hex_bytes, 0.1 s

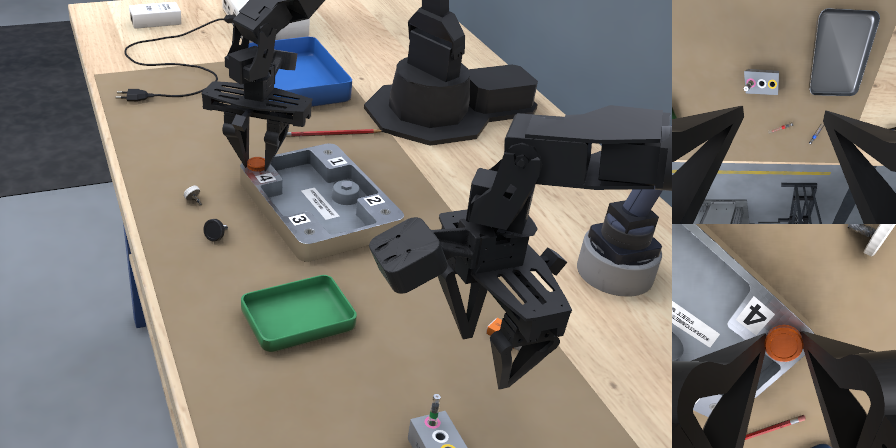R -80 656 1071, 2 100 0, -96 1 29, 29. L 157 524 549, -2 100 -5, 34 -4 -94, 66. Camera 1552, 3 58 81, 100 -5 0

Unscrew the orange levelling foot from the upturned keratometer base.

8008008007FF800523B75800800800800800800000
